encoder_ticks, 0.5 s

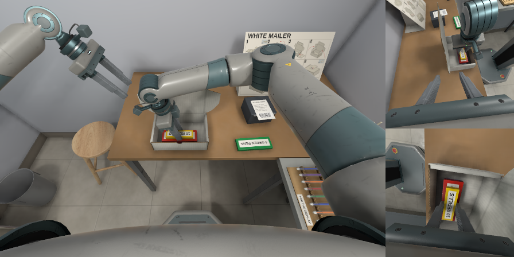R joints 82 1 -102 94 82 -93 6, 500 54 830, 0 -26 -97, 100 -1 0, 35. L joints 66 54 -55 102 103 -85 -47, 594 246 1001, -1 -53 -85, -100 1 0, 61. Torso joints 707. Base. Head -1 56. Camera 127 2 1420, 56 -1 -83, -1 -100 0
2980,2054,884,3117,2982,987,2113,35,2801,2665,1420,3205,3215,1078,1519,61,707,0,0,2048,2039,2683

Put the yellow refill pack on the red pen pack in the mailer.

2979,2056,883,3118,2982,987,2113,50,2801,2664,1420,3205,3215,1078,1519,61,707,0,0,2048,2039,2683
